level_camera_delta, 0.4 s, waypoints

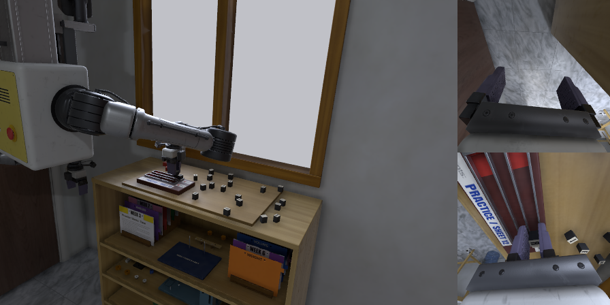R -205 457 1182, 0 100 0, 46 0 89, 19. L -693 632 1317, 0 100 0, 82 0 -58, 94. Base. Camera 1326, 2 29 96, 100 -6 0

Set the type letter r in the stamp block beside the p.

R501508499500500500481 L500500500 B500500500
